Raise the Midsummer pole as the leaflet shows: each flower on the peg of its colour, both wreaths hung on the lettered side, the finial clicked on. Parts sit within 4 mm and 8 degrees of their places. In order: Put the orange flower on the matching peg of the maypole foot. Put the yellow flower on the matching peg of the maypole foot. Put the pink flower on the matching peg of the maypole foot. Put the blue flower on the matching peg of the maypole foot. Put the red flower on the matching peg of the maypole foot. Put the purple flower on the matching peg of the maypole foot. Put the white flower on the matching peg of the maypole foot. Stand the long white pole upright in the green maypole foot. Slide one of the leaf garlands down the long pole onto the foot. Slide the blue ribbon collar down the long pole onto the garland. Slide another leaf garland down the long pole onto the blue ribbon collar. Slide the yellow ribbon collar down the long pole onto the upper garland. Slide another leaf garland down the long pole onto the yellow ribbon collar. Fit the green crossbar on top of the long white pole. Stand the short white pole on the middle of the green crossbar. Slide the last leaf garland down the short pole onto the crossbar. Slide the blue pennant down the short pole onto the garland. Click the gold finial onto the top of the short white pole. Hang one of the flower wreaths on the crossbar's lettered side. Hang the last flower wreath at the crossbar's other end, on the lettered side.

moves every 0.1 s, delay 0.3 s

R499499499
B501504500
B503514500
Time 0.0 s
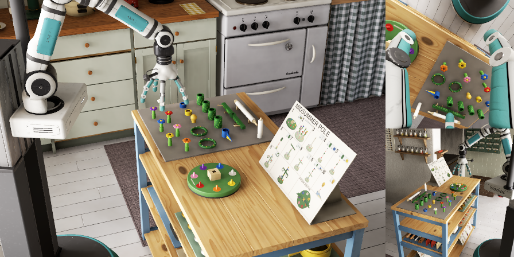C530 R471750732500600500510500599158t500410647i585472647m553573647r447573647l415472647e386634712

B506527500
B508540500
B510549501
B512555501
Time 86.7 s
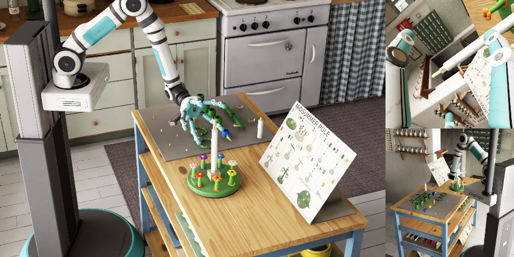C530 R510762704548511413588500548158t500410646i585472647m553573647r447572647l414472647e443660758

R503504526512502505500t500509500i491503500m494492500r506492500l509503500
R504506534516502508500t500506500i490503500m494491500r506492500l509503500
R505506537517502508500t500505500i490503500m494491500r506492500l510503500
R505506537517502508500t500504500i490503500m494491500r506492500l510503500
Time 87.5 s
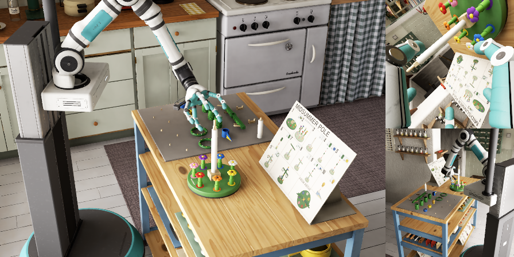C530 R514768729539550422590498544122t500429647i565479647m540555647r460556647l435479647e434652768

R505507536518502508500t500508500i489504500m493491500r507491500l510504500
R505507536518501509500t500508500i489504500m493491500r507491500l511504500
R504507536518501509500t500508500i489504500m493491500r507491500l511503500
R504508536518502508500t500508500i489504500m493490500r507491500l511503500
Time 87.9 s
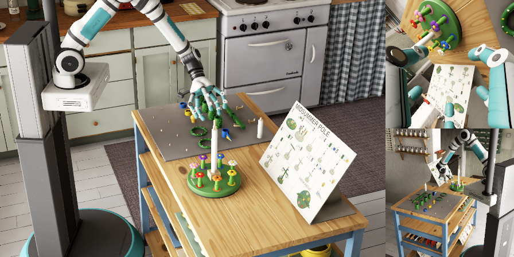C530 R517772746530573438592497540099t500438647i553483647m532544647r467545647l447483647e432651770

R505508536518502508500t500509500i493502500m497495500r507491500l511503500
R505508536518502509500t500510500i494502500m497495500r504495500l506502500
R505508535518502509500t500511500i495501500m498497500r503496500l504502500
R504509535518502508500t500505500i498501499m499498499r501498499l502501499
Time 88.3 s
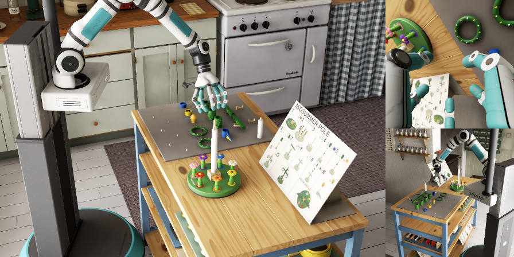C530 R520777764519589459593497537075t500448647i541487647m525534647r475535647l460487647e434653771

R504511537518502508500t500509497i485505495m491487495r509487495l515505495
R503516537517502508500t500502500i499500500m499499500r500499500l501500500
R500526534514502507500t500502500i500500501r499501500l499500500
R496534530510501505500t500507499i493502498m496495498r504495498l506502498
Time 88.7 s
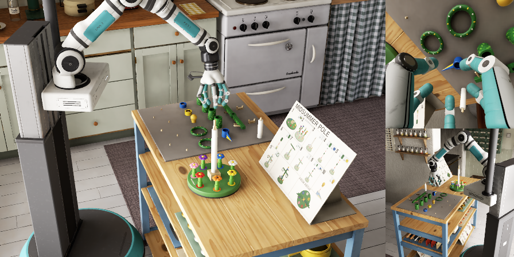C530 R523781781507599485594498533059t500458646i535489646m522529646r479529646l466489646e439658772

R495531520505500503500t500502501i503499501m502503501r498503501l496499501
R494522510502500501500t500500501
R496510502
R497503499t500499500
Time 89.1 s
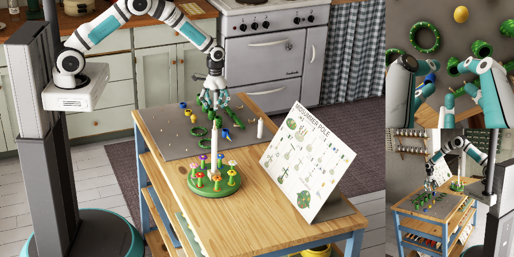C530 R523794795500600499595501532049t500465646i529491645m519525645r482525645l471491645e446667776

hold
hold
R505506497t500502500i497501500m498498500r501498500l502501500
R511514496t500506500i494502500m496495500r504495500l506502500
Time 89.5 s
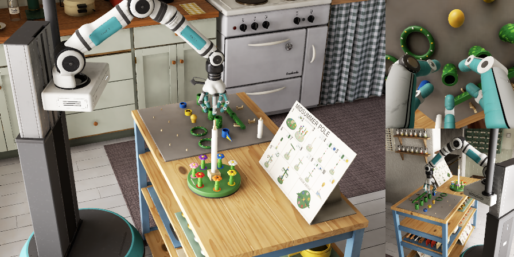C530 R522797796500600500595500532059t500462647i536488647m522531647r478530647l464489647e446668776

R511521496t500509500i491503500m494492500r506492500l509503500
R508524497t500511500i489503500m494491500r507491500l511503500
R503522498i494502500m497495500r503495500l508502500
R500516499t500505500i494502500m496495500r503495500l506502500
